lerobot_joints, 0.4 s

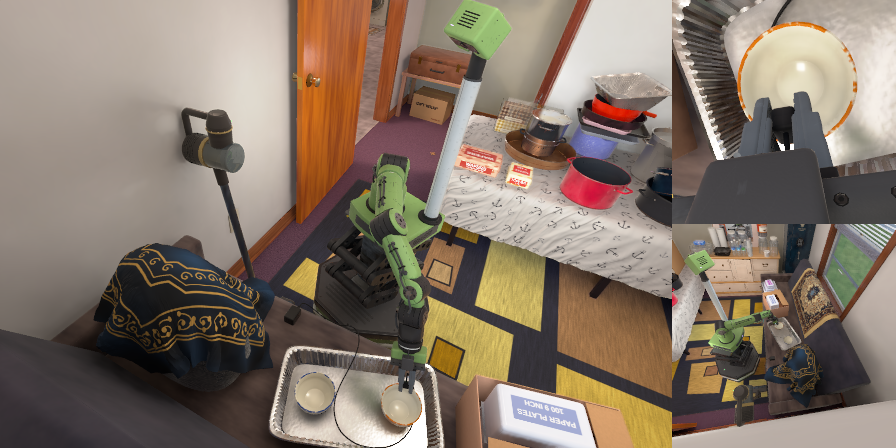R joints -35 86 49 58 37 2 -18, 411 479 114, 30 37 -88, 54 -83 -16, 17. Torso joints 15. Camera 957 677 1133, -54 -54 -64, -75 66 7
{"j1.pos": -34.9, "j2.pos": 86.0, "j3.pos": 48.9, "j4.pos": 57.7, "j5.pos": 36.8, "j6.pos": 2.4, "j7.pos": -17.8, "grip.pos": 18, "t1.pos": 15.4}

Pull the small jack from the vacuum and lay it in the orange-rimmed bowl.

{"j1.pos": -34.5, "j2.pos": 85.7, "j3.pos": 49.0, "j4.pos": 58.5, "j5.pos": 36.8, "j6.pos": 2.2, "j7.pos": -17.7, "grip.pos": 0, "t1.pos": 15.4}
